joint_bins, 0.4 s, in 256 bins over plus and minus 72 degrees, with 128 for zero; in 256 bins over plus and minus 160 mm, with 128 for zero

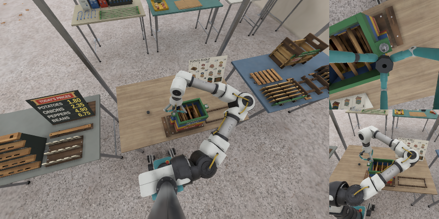R joints 116 55 -94 114 -73 98 -159, 421 -184 292, 0 0 -100, 78 62 0, 27, tips 0 -20 166, 16 10 167, -18 10 167. Torso joints 309. Base. Camera 96 -24 1054, 42 -11 -90, -26 -97 0

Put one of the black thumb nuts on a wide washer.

127 129 128 133 127 126 132 18 128 128 128 128 128 128 128 128 128 128 128 128 128
